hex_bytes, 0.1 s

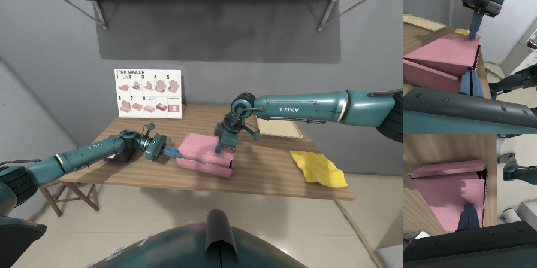R 65 392 355, -27 96 6, -12 3 -99, 0. L -91 428 364, 95 30 -13, -12 -4 -99, 3. Base. Head 6 41. Camera 515, 0 66 75, 100 0 0

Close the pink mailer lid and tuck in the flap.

800800800800800800F45800800800800800800FFF800800800800800
